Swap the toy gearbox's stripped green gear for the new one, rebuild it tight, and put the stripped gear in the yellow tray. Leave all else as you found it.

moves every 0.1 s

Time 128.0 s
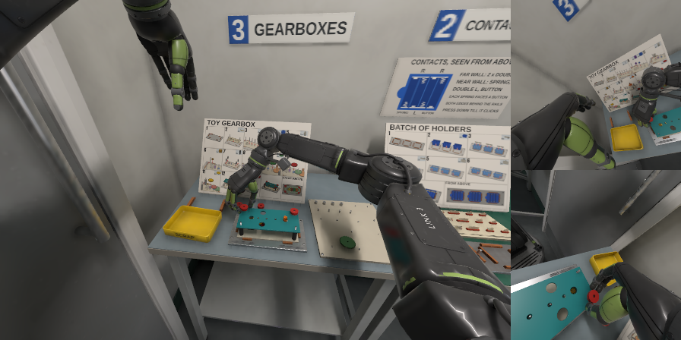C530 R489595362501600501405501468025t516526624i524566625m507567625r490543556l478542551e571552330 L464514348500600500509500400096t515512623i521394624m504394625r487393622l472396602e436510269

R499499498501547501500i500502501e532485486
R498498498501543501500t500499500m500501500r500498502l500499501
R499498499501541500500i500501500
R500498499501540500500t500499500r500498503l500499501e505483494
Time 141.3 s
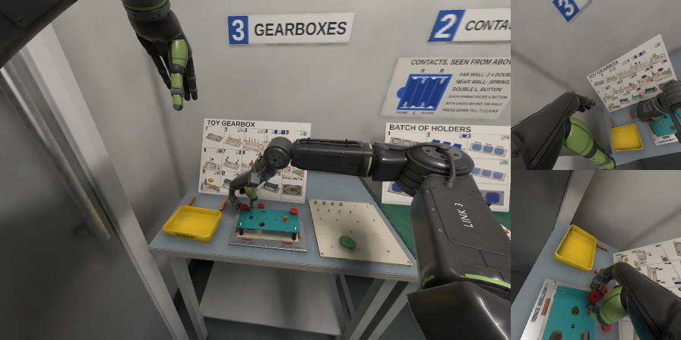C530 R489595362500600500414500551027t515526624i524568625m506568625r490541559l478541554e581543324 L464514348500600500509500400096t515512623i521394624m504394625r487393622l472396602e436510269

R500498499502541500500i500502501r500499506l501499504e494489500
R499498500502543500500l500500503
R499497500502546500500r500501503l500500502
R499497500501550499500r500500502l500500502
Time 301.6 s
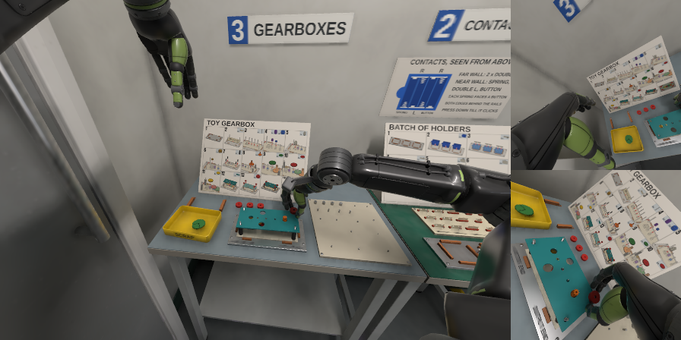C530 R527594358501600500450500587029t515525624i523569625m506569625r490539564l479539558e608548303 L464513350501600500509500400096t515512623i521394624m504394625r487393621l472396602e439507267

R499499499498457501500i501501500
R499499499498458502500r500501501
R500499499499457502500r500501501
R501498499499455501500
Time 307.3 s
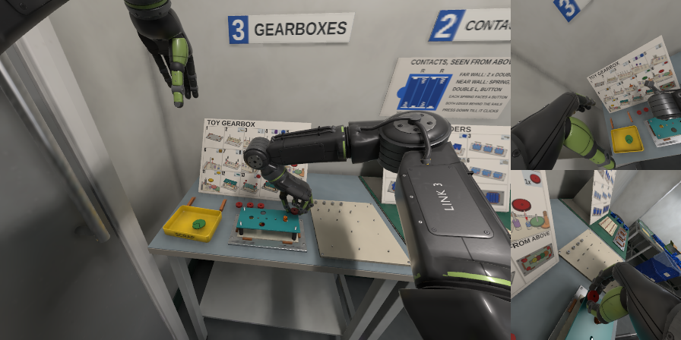C530 R527596358500600500600500497017t516531624i524562625m506563625r490543555l478542551e566529325 L464514350501600500509500400096t515512623i521394624m504394625r487393621l472396602e440507267

R499497499500507500500t501514496
R500498498t501510497i499495498m500493497
hold
hold
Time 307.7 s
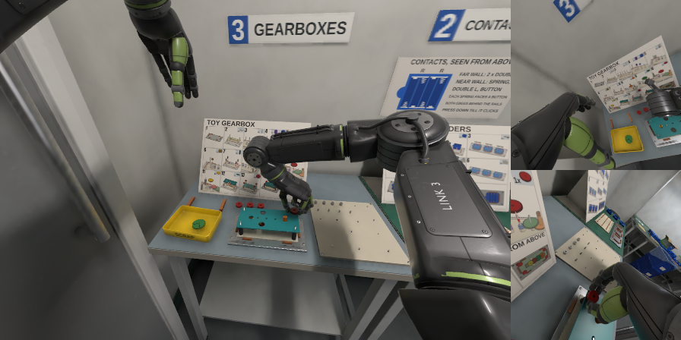C530 R527595358500600500600500491018t516530624i523562625m506563625r490543555l478542551e565529325 L464513349501600500509500400096t515512623i521394624m504394625r487393621l472396602e440507267

R499498499500493500500t501509498i499496499m500494498
R500499499500484500500t500504499i500498500m500498499
R500499499500469500500t500499500i500501500m500501500
R500498499499455500500t499497500i500502500m500503500e524495490
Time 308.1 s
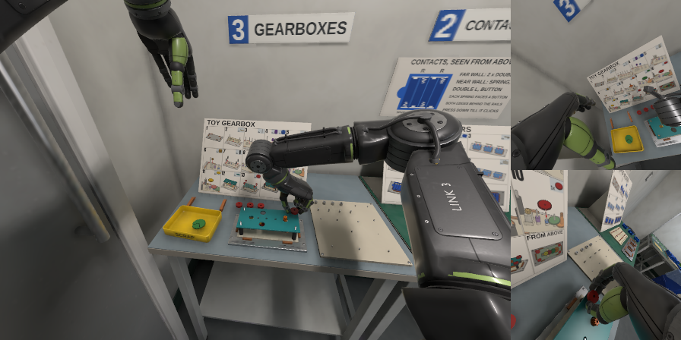C530 R527595358500600500599500516019t516529624i524563625m506563625r490543555l478542551e569529324 L464513349501600500509500400096t515512623i521394624m504394625r487393621l472396602e440507267

R500498499499449501500t499496500i500504500m500504500
R500498499499448501500e539503484
R499499498499447501500m500502500e545514482
R498499498499447501500i500502500m500502500r500499502l500499501e549528481
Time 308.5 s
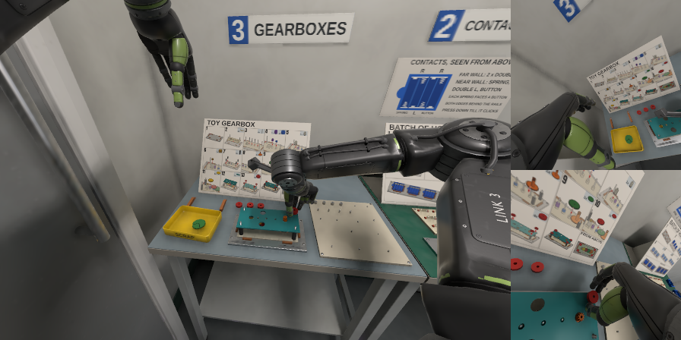C530 R527595358500600500549500587027t516525624i524567625m506567625r490543556l478542551e585530318 L464513350501600500509500400096t515512623i521394624m504394625r487393621l472396602e440507267

R499499498499448501500m500502500r500498506l501498505e550537478
R500500498499448500500t499499500i500502500r500498504l500498504
R499500498499449501500r500499507l501499506
R499499498499451501500r500499505l500499504
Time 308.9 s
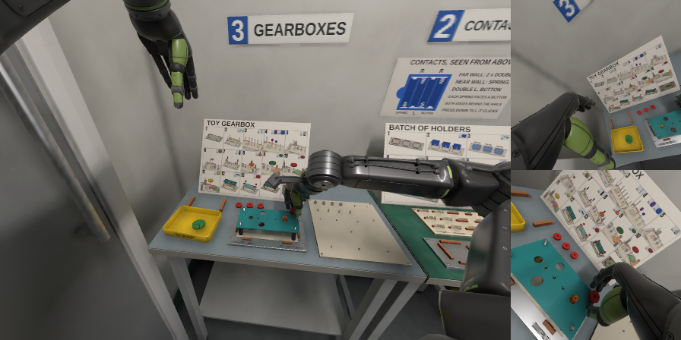C530 R527595358501600500474500597029t515525624i524569625m506569625r490541563l479540557e604545308 L464514350501600500509500400096t515512623i521394624m504394625r487393621l472396602e439507267

R500499499499453501500r500499505l501499504
R499500499499456501500r500500502
R499500499498457502500r500500501
R500499499498458502500
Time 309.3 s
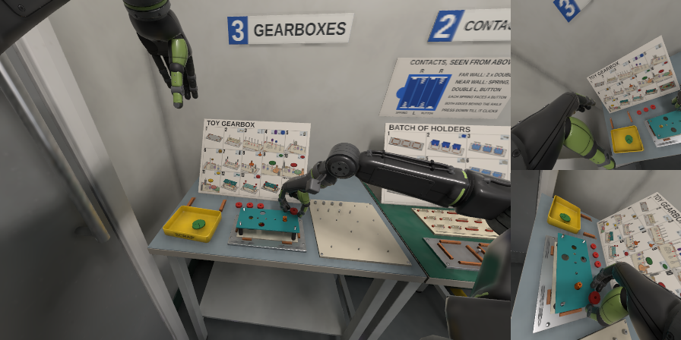C530 R527595358501600500425500566030t515525624i524569625m506569625r490540566l479539560e609551302 L464514350501600500509500400096t515512623i521394624m504394625r487393621l472396602e439507267

R500498499499458501500
R500498499499456501500
R500498498499454501500
R500498499499452501500
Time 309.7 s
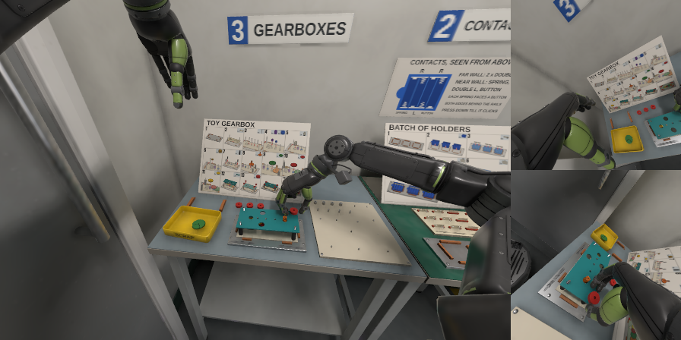C530 R528595358501600500400501499030t515525624i524569625m506569625r490540566l479539560e605550307 L464514350501600500509500400096t515512623i521394624m504394625r487393621l472396602e439507267

R500498499499449501500
R500497499499447501500
R500497499499447501500
R501498499499447500500
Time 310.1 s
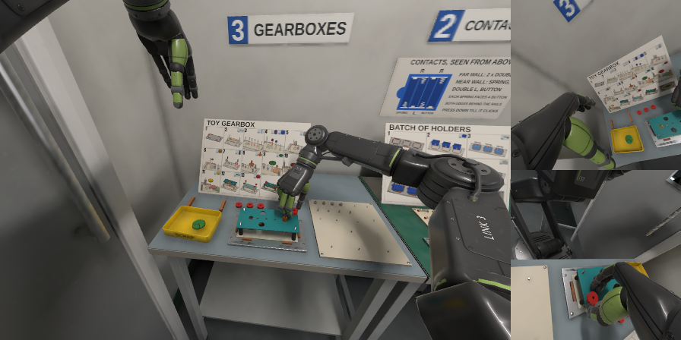C530 R528595358500600500430500428030t515525624i524569625m506569625r490540566l479539560e591548319 L464514349501600500509500400096t515512623i521394624m504394625r487393621l472396602e439507267

R501499500500447500500e457494524
R501500500500447500500
R501499499500447499500e463494515
R501499499499459499500
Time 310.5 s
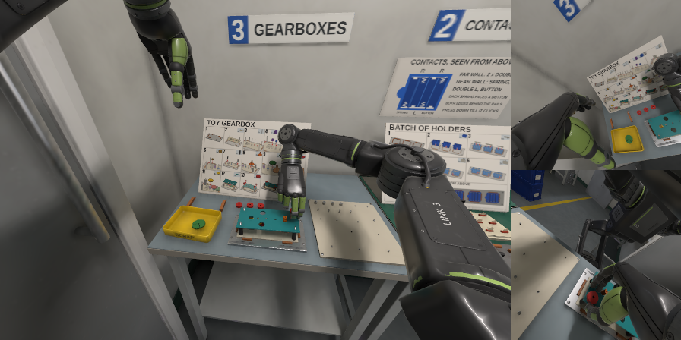C530 R528595358499600500501500400030t515525624i524569625m506569625r490540566l479539560e574546327 L464514349501600500509500400096t515512623i521394624m504394625r487393621l472396602e439507267

R500498500500480499500
hold
R501499499
hold
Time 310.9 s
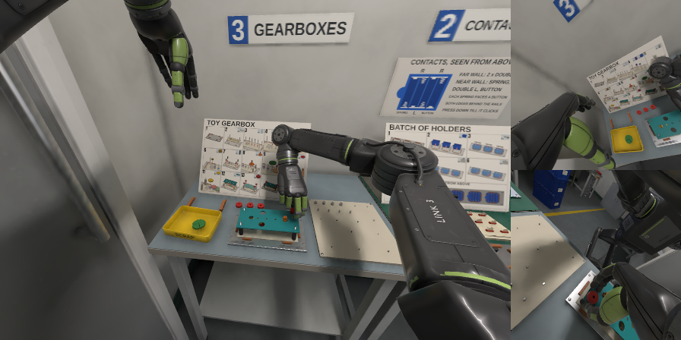C530 R528595358500600500510500401030t515525624i524569625m506569625r490540566l479539560e571545328 L464514349500600500509500400096t515512623i521394624m504394625r487393621l472396602e439507267

hold
R499499498t500503500i500496500m500495500
R499499498500501499500
Ri500496500m500495500
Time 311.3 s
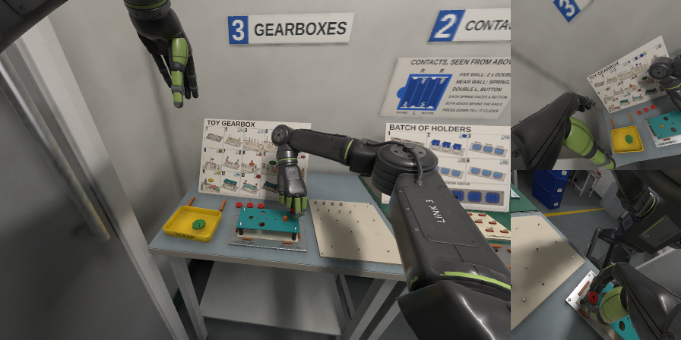C530 R528595358500600500510500400024t515527624i524566625m506565625r490540566l479539560e571545328 L464514349501600500509500400096t515512623i521394624m504394625r487393621l472396602e439507267

R500499499500503500500t500503500i500496500m500496500
R500499499500506500500i500496500
R500499498500510500500i500499500m500499499e504497498
R500499498501521500500t501508498i499498499m500496498r500500498l500501498
